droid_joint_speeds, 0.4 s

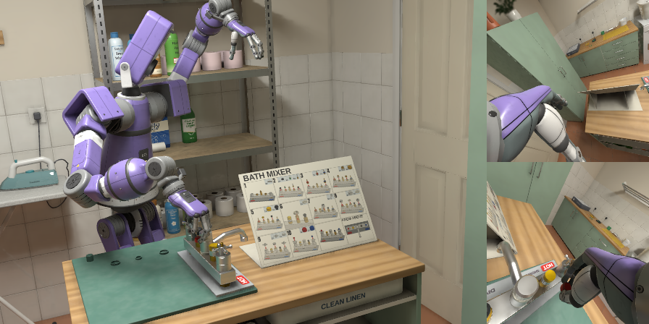R joints 46 44 -23 89 40 -74 19, 551 -338 152, 0 0 -100, 100 -5 0, 13, tips 15 33 124, 24 60 125, 6 61 125, -10 43 56. L joints 15 133 35 96 125 -82 28, 348 279 616, 0 0 -100, -100 0 0, 96, tips 15 12 123, 21 -106 124, 4 -106 125, -13 -107 122. Torso joints 528. Base. Camera 1436 -1414 704, -54 81 -24, 84 54 -7

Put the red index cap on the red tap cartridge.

[0.38, -0.35, -0.13, -0.40, -0.60, -0.25, 0.61, 1.00, 0.000, 0.000, 0.000, 0.000, 0.000, 0.000, 0.000, 0.000, 0.000, 0.000, 0.000, 0.000, 0.00, 0.00, 0.00, 0.00, 0.00, 0.00, 0.00, 0.00, 0.000, 0.000, 0.000, 0.000, 0.000, 0.000, 0.000, 0.000, 0.000, 0.000, 0.000, 0.000, 0.000, 0.000, 0.000, 0.000]
